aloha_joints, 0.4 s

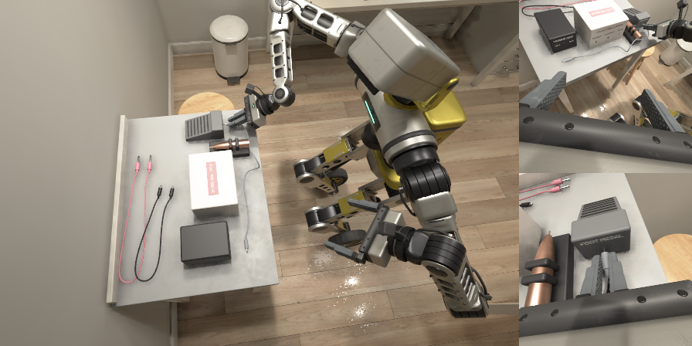R joints 98 47 -123 130 -163 75 109, 479 -174 41, 83 -3 -56, -3 -100 0, 11. L joints -27 61 79 142 -61 87 -4, 271 284 239, 57 -55 -61, -68 -73 2, 110. Torso joints 286. Base. Camera 513 424 903, -10 -41 -91, -98 17 3
[-0.478, 1.064, 1.373, 2.471, -1.060, 1.520, -0.062, 1.00, 1.711, 0.816, -2.146, 2.277, -2.852, 1.301, 1.900, 0.10, 0.286, 0.000, 0.000, 0.000]

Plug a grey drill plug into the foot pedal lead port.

[-0.478, 1.065, 1.372, 2.471, -1.061, 1.519, -0.062, 1.00, 1.711, 0.815, -2.144, 2.267, -2.848, 1.292, 1.896, 0.00, 0.286, 0.000, 0.000, 0.000]
